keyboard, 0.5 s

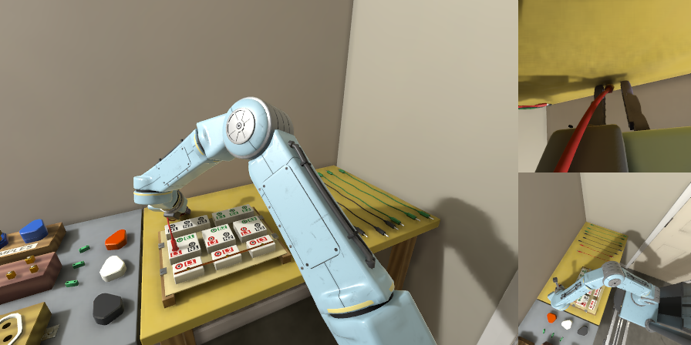R -247 409 636, 10 76 64, -99 0 16, 22. Camera 426, -2 41 91, 100 4 0

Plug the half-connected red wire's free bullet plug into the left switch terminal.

> f3 x22
